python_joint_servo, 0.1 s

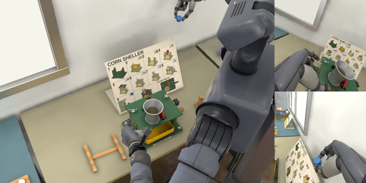R joints -39 61 59 104 112 -70 -17, 393 -478 1208, 15 48 -86, 95 17 26, 9, tips 16 31 124, 16 64 125, 6 45 63, -10 43 56, -22 42 51. L joints 11 64 -57 131 7 -14 106, 349 68 1042, -8 -86 -50, -100 9 -1, 54, tips 14 0 125, 15 -94 126, 6 -44 74, -10 -41 66, -21 -39 60. Torso joints 860. Base. Camera 65 708 2071, 27 -59 -76, -90 -43 1
right.servo_j([-0.672, 1.056, 1.036, 1.815, 1.962, -1.215, -0.297])
right.gripper.move(0.009)
right.move_thumb(0.016, 0.031, 0.124)
right.move_index(0.016, 0.064, 0.125)
right.move_middle(0.006, 0.045, 0.063)
right.move_ring(-0.010, 0.043, 0.056)
right.move_little(-0.022, 0.042, 0.051)
left.servo_j([0.185, 1.114, -1.003, 2.284, 0.117, -0.248, 1.855])
left.gripper.move(0.054)
left.move_thumb(0.014, 0.000, 0.125)
left.move_index(0.015, -0.094, 0.126)
left.move_middle(0.006, -0.044, 0.074)
left.move_ring(-0.010, -0.041, 0.066)
left.move_little(-0.021, -0.039, 0.060)
torso.move(0.860)
base.move(0.000, 0.000, 0.000)

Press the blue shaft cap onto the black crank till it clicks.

right.servo_j([-0.668, 1.079, 1.074, 1.837, 2.036, -1.295, -0.394])
right.gripper.move(0.000)
right.move_thumb(0.017, 0.039, 0.122)
right.move_index(0.017, 0.055, 0.122)
right.move_little(-0.022, 0.042, 0.050)
left.servo_j([0.187, 1.115, -1.003, 2.287, 0.118, -0.250, 1.855])
left.move_thumb(0.015, 0.000, 0.125)
left.move_index(0.015, -0.093, 0.125)
torso.move(0.859)
